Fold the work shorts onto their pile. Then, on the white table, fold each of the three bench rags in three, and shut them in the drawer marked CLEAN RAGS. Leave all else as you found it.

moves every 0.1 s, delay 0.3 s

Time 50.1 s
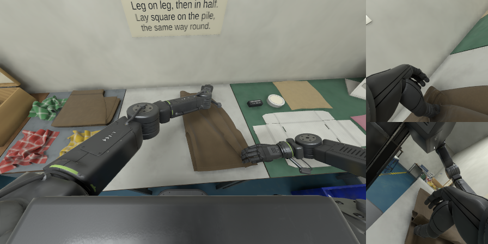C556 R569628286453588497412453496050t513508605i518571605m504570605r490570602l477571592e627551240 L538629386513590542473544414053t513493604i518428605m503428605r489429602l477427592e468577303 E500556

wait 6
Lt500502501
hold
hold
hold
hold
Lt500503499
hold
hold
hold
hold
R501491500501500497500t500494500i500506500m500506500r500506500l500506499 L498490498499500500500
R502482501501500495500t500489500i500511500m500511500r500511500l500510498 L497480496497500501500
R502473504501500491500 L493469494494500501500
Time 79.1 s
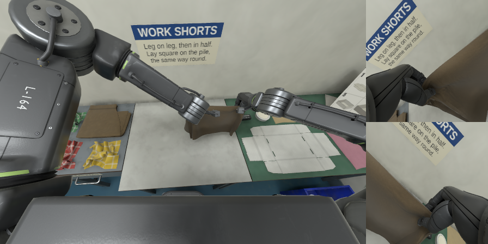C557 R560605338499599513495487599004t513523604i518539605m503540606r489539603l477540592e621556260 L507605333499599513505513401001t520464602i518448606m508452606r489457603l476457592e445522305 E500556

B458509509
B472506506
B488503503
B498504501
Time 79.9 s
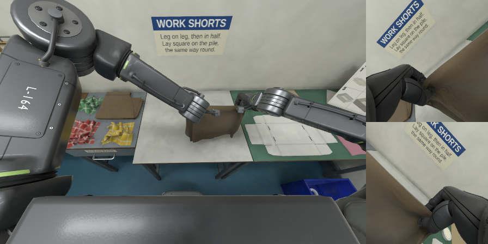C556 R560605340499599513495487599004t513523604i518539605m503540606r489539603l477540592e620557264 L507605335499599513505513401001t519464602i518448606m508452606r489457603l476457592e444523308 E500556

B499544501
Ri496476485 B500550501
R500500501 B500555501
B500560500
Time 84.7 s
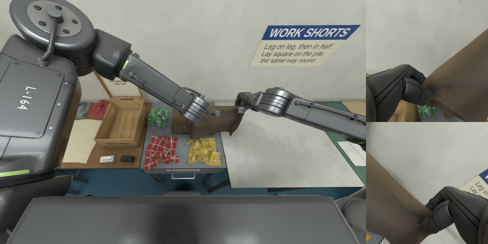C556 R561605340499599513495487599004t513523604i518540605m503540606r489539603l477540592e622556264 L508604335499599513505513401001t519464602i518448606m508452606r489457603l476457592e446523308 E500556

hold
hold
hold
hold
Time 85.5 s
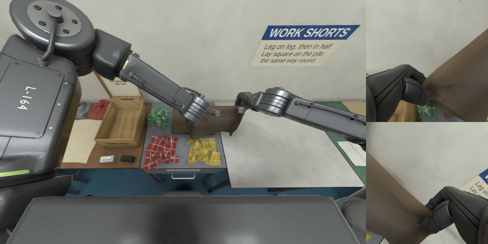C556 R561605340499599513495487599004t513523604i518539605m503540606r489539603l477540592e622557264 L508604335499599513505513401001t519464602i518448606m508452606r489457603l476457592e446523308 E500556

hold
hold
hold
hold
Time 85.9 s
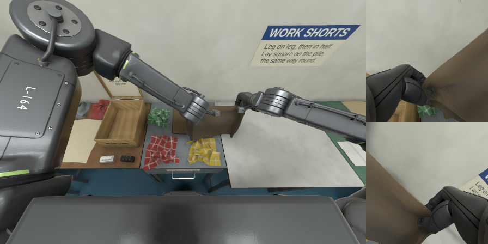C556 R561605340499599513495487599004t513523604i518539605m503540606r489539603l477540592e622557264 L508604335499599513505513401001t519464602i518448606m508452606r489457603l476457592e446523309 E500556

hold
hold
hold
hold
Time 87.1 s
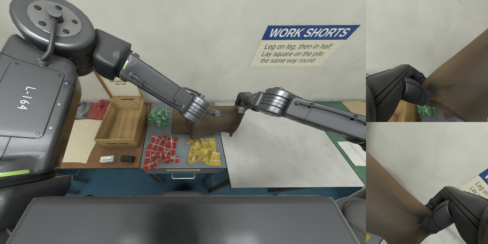C556 R561605340499599513495487599004t513523604i518540605m503540606r489539603l477540592e622557264 L508604335499599513505513401001t519464602i518448606m508452606r489457603l476457592e446523308 E500556

hold
hold
hold
hold
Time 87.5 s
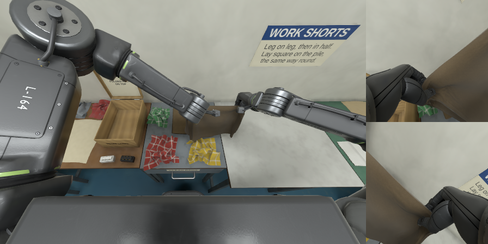C556 R561605340499599513495487599004t513523604i518540605m503540606r489539603l477540592e622557264 L508604335499599513505513401001t519464602i518448606m508452606r489457603l476457592e446523309 E500556

hold
hold
hold
hold
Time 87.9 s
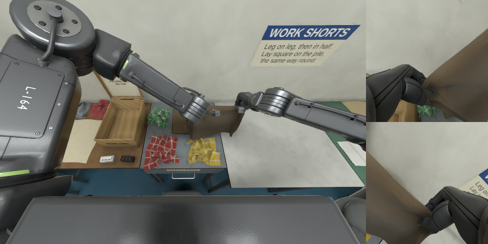C556 R561605340499599513495487599004t513523604i518540605m503540606r489539603l477540592e622557264 L508604335499599513505513401001t519464602i518448606m508452606r489457603l476457592e446523308 E500556

hold
hold
hold
hold
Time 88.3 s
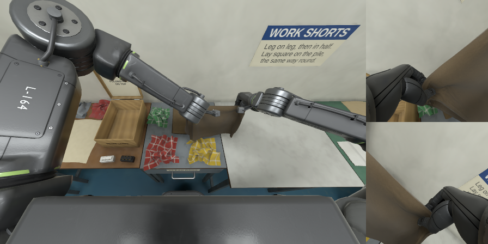C556 R561605340499599513495487599004t513523604i518540605m503540606r489539603l477540592e622557264 L508604335499599513505513401001t519464602i518448606m508452606r489457603l476457592e446523309 E500556

hold
hold
hold
hold
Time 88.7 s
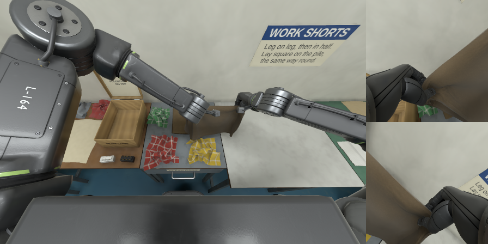C556 R561605340499599513495487599004t513523604i518540605m503540606r489539603l477540592e622557264 L508604335499599513505513401001t519464602i518448606m508452606r489457603l476457592e446523308 E500556

hold
hold
hold
hold
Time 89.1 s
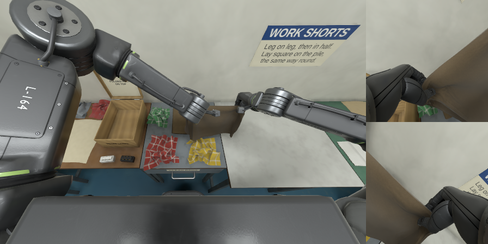C556 R561605340499599513495487599004t513523604i518540605m503540606r489539603l477540592e622557264 L508604335499599513505513401001t519464602i518448606m508452606r489457603l476457592e446523309 E500556

hold
hold
hold
hold
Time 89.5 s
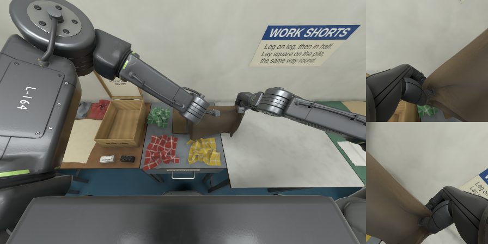C556 R561605340499599513495487599004t513523604i518540605m503540606r489539603l477540592e622557264 L508604335499599513505513401001t519464602i518448606m508452606r489457603l476457592e446523308 E500556

R495498503501500500500 L495499503501500500500
R491498508502501500500 L491498509502500500500
R485498515504501500500 L484498517504501500500
R480498520505501500500 L480498524505501500500
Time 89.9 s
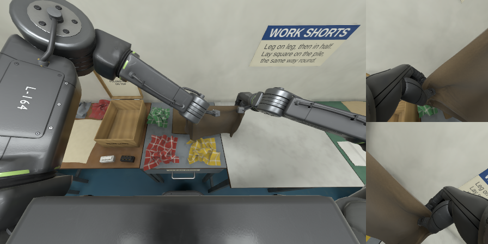C556 R561605340499599514495486599004t513523604i518540605m503540606r489539603l477540592e621557264 L508604335499599513505513401001t519464602i518448606m508452606r489457603l476457592e445523309 E500556

R477497524506501500500 L477498529506502500500
R477497526506502500500 L477498530506502500500
R478498527506502500500 L478498531506502500500
R479498528506502500500 L479498531507502500500e477513501
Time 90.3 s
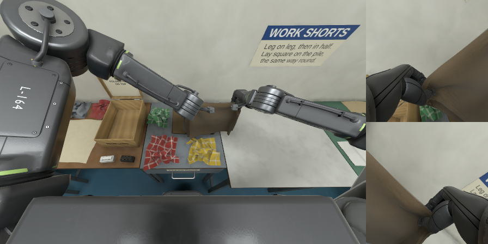C556 R556604346500598518497482598004t513523604i518540605m503540606r489539603l477540592e618559271 L503604342499598518504518402001t519464602i518448606m508452606r489457603l476457592e441523308 E500556

R481498528507501500500 L480498531507502500500
R482498529507501500500 L481499531507501500500
R484498529507502500500 L483499532507501500500
R486498530506502500500 L485499532507501500500
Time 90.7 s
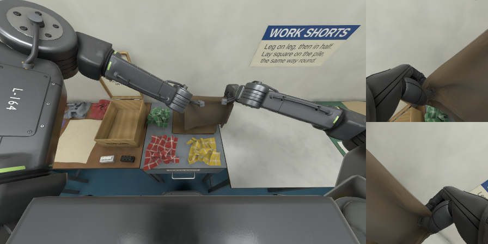C556 R549604356500597524498476597004t513524604i518540605m503540606r489539603l477540592e612562279 L496604353499597524502524403001t520464602i518448606m508452606r489457603l476457592e434526308 E500556

R489498530506502500500e482504519 L488499532506502500500
R491499530506501500500e482504518 L490499532506502500500e490517502
R493499530507501500500e483504516 L492498532507502500500
R494499530507501500500e483505515 L494499532507502499500
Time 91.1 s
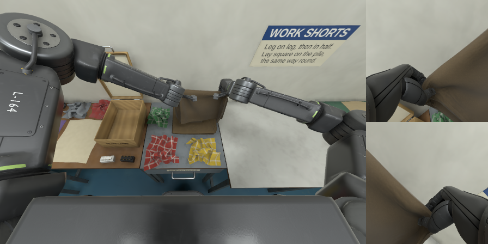C556 R545604366500595530500470595004t513524604i518540605m503540606r489540603l477540592e607565285 L492604363500595531500531405001t520463602i518448606m508452606r489457603l476457592e430529309 E500556

R497499531507501500500e484505513 L496499533507501499500m496514492
R498500531507501500500e483506513 L498501533507501500500
R499502532508501500500e483507512 L499502533507500500500
R500504533508500500500 L499504533508500500500i499529486r500502500e509524505
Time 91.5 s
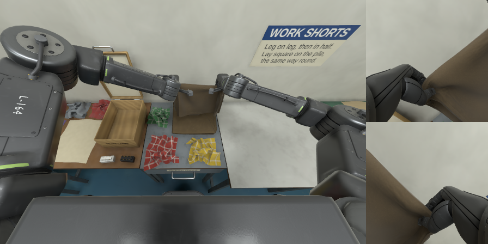C556 R543604376501593537501463593004t513524604i518540605m503540607r489540603l477540592e602566290 L490604374501593537498537407001t519463602i518448606m506452606r489457603l476457592e429534309 E500556

R500506533508500500500 L499505533508500499500e509528505
R499507534507500500500 L499507534508500499500t501467477e510529504
R499508534508500500500 L499508534508500499500l500501500e514528504
R500508534508500500500 L499508533508500500500
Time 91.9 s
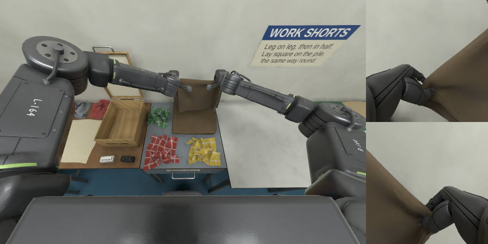C556 R543605388501590544502456590004t513524604i518540605m503540607r489540603l477540592e596568294 L490605386501590544498544410000t519463602i517448607m500453605r489458603l476457592e432539311 E500556

R500507529507500500500t506543475 L499507528e514529502
R500505522505500500500 L500505521505499500500t501467477e512526501
R500502512 L499503512
R500500505
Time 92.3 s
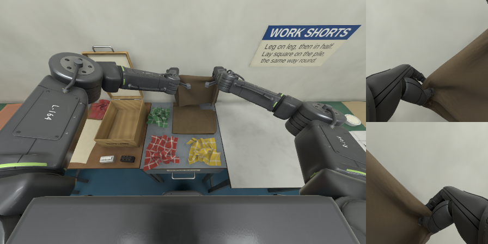C556 R543608399501586551502449586004t513524604i518540605m503541607r489540603l477540592e590571297 L490608397501586550498550414000t519463602i517447607m500453605r489459603l476458592e436548311 E500556

hold
hold
hold
hold
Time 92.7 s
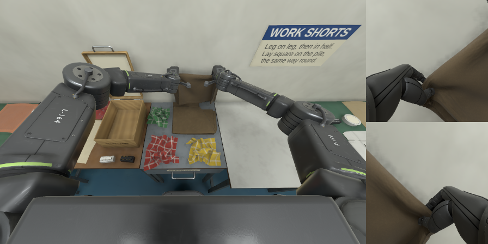C556 R543608402501585553502447585004t513524604i518541605m503541607r489540603l477540592e587572298 L490609400501585552498552415000t519462602i517447607m500453605r489459603l476458592e437551311 E500556

hold
hold
hold
R500499497
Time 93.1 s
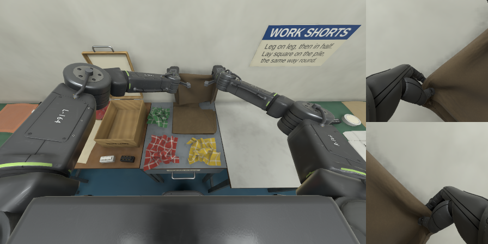C556 R543608403501585553502447585004t513524604i518541605m503541607r489540603l477540592e587572298 L490609401501585552498552415000t519462602i517447607m500453605r489459603l476458592e437552311 E500556

hold
hold
hold
hold
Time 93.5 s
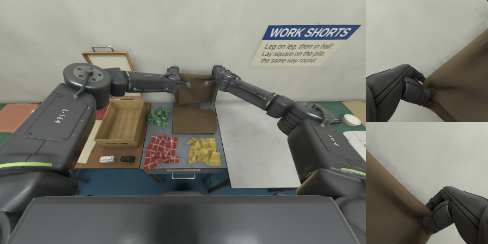C556 R543609402501585553502447585004t513524604i518541605m503541607r489540603l477540592e587572298 L490609400501585552498552415000t519462602i517447607m500453605r489459603l476458592e437552311 E500556

hold
R500502497 L499502497
R500507495 L500507495501500499500e499514499
R500513492 L500513492e497520498
R500517488501500500500 L499517488
R499519484 L498518484502500500500
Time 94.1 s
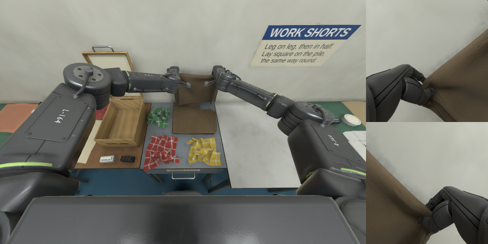C556 R543609402501585553502447585004t513524604i518541605m503541607r489540603l477540592e587572298 L490609400501585553498553415000t519462602i517447607m500453605r489459603l476458592e437552311 E500556

R499518480502500500500 L499518480
R499517477 L500517477
R500516476 L499516476501500500500
R500515476502500500500 L499516476502500500500
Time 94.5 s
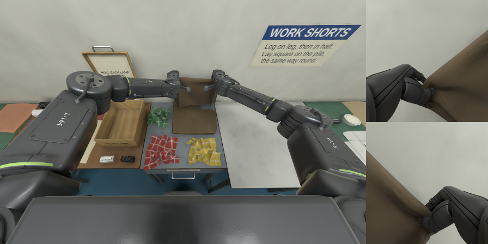C556 R544615399501585553502447585004t513524604i518541605m503541607r489540603l477540592e589576295 L490615397501584553498553416000t519462602i517447607m500453605r489459603l476458592e435558310 E500556

R500516477e507510489 L499516477
R499517477502500500500e506510490 L499517478502500499500
R499518478 L499518478502500499500
R499518478502500500500 L499518478e498511497
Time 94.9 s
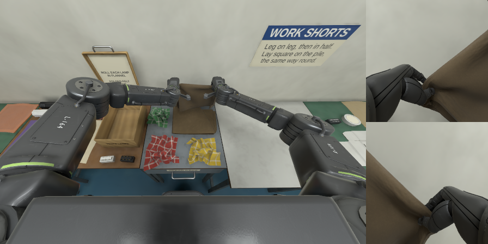C556 R543620392501584555502445584004t513524604i518541605m503541607r489540603l477540592e592580291 L490620390501584555498555416000t519462602i517447607m500453605r489459603l476458592e432562310 E500556

R500518478502500500500 L499518478502500500500e499511497
R500518478502500500500 L500518478502500500500e500511497
R500519478502500500500 L499518478502500500500
R499518478502500500500 L500518478502500500500
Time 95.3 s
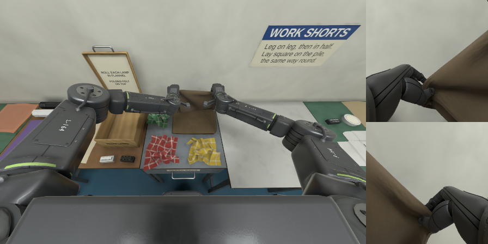C556 R543626385501583556502444583004t513525604i518541605m503541607r489540603l477540592e594584287 L490626384502583556498557418000t519462602i517447607m500453605r489459603l476458592e431565309 E500556

R499518478503500500500 L499518479503500500500
R499518478 L499519479
R500518479503500500500 L499519478503500500500
R500518479 L499519478
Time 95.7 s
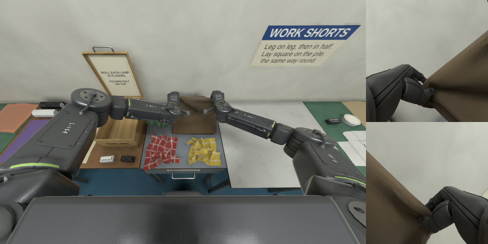C556 R543632379501581558502442581004t513525604i518541605m503541607r489540603l477540592e595588283 L490632377502581558498558419000t519462602i517447607m500453605r489459603l476458592e430569307 E500556

R500519479503500500500 L499519479503500500500
R499519479e499510491 L499519479e499523490
R499519479503500499500e499509491 L499519479503500499500e497527487
R499519480 L499519479e495530484
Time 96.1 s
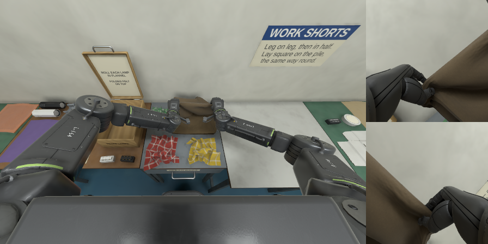C556 R543638372501580560502440580003t513525604i518541605m503541607r489540603l477540592e596592279 L490638371502580561498561420000t519462602i517447607m500453605r489459603l476458592e430575306 E500556

R499520479502500500500 L499520480502499500500e496530483
R500520480502500500500 L499520480502499500500e497530482
R500520480502500500500 L499519481503500500500e498528482
R500516484502500500500 L499516483e498524484
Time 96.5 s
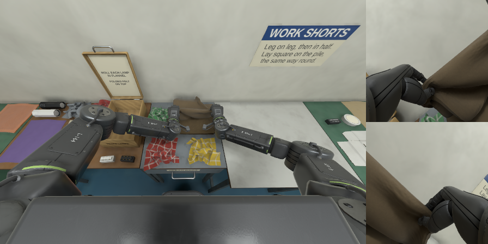C556 R543645366502578562501438578003t513525604i518541605m503541607r489540603l477540592e596595276 L490645365502578562498563422000t519462602i517447607m500453605r489458603l476458592e428583301 E500556

R499513487 L499513487e499519487
R499507492
L499504495
hold
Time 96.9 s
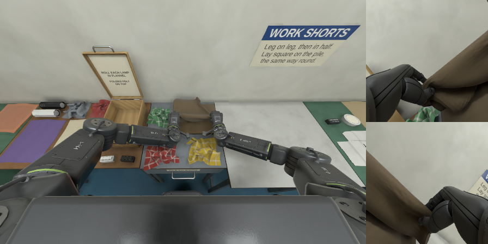C556 R543651361501577564501436577003t513525604i518541605m503541607r489540603l477540592e595597273 L490651359502577564498564423000t519462602i517447607m500453605r489458603l476458592e427591296 E500556

hold
hold
hold
R500499499
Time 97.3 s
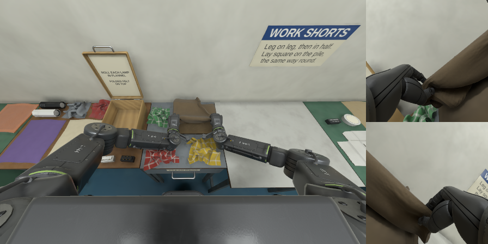C556 R543652360501577564502436577003t513525604i518541605m503541607r489540603l477540592e595598273 L490652358502576564498565424000t519462602i517447607m500453605r489458603l476458592e427593295 E500556

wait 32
R500501496501500500500 L499501497
R500504494 L499503494501499500500e500508493
R500508490 L499507490e499514488
R500511487501500500500 L499510487e499519484
R500513485 L499512485e499520482
R500514484502500500500 L499513485501499500500e500521480
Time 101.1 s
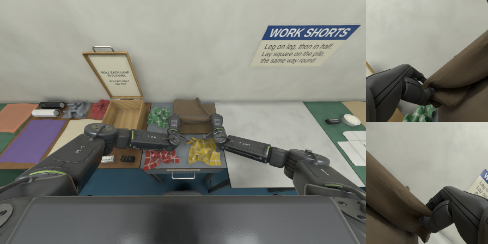C556 R543653359501576565502435576003t513525604i518541605m503541607r489540603l477540592e595598272 L490653357502576565498565424000t519462602i517447607m500453605r489458603l476458592e427594293 E500556

R500514485 L499514484502500500500e500521479
R500514485 L499515484e501520478
R500514485502500500500 L499515484502500500500e501520478
R499513485 L499514485e502518479
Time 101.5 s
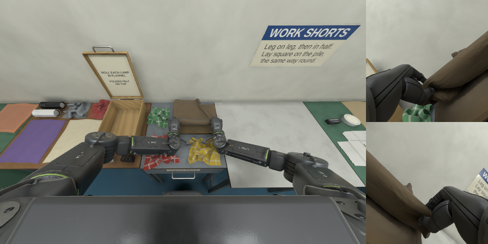C556 R543657355501576566502434576003t513525604i518541605m503541607r489540603l477540592e595600270 L490657353501576565499565424000t519462602i517447607m500453605r489458603l476458592e427601287 E500556

R499512486 L500512487e503516481
R500509489 L500509490e502512485
R500506493 L500505493
Lm504514493
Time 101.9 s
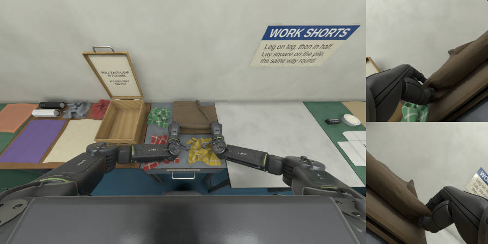C556 R543662350501574567502433574004t513525604i518541605m503541607r489540603l477540592e594603268 L490662348501575566498566425000t519462602i517447607m500453605r489458603l476458592e427607281 E500556

hold
hold
Lt501467477
hold
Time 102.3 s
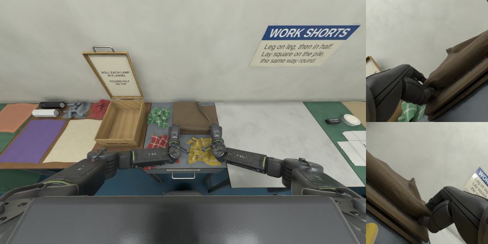C556 R543663349501574567501433574004t513524604i518541605m503542607r489541603l477540592e594603267 L490663347501575567498567425000t519462602i517447607m500453606r489458603l476458592e427609279 E500556

hold
L499500499
Li499531485
Lr500502499
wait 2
R500499495 L499498495
R500498491 L499498492501500499500e497503493
L499498492e497504493
L499498494
hold
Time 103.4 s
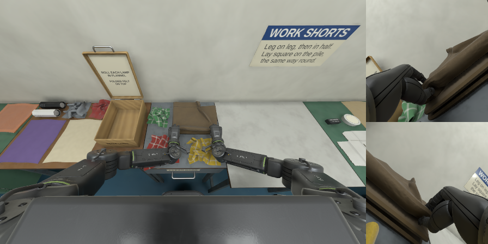C556 R543663348501574567501433574004t513524604i518541605m503541607r489541603l477540592e594603267 L490663346501574567498567426000t519462602i517447607m500453606r489458603l476458592e427609278 E500556

hold
hold
hold
R500499499t506542476i496475485 Lt500468478
R500498499t504533485i498485492m501493494r500504500l498506501 L499498500t498479487i500522491m503508495r500496500l499495501e500502496
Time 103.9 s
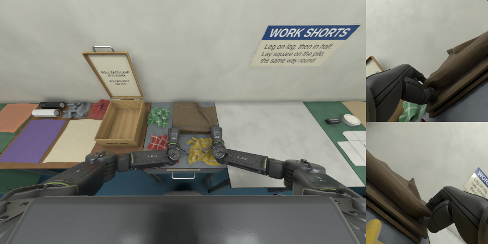C556 R543663347501574567502433574004t513525604i518541605m503541607r489541603l477540592e595603266 L490663345502574567499567426000t519462602i517447607m500453606r489458603l476458592e426609277 E500556

R500497499t501511497i500508501m501510498r499512501l497516502 L499497500t495503499i500504497m502495498r499484501l498486502e500503494
R500496500t500491501i500520501m500519499r500520499l500523500 L500496500t493521502i498491498m502487499r499479499l500480501e500504493
R499496500t500487501i500520500m502520499r501520498 L500496500t490522502i495487499m501485500r500483499e500503495
R499495500t500484501i499519498m502516499r501513498 L500496500500500501500t493522501i496486499m502486500r502490499
R499496500t500492500i500508499m501507499l501506499 L499496500t497511501i499494500m501494500l501494499
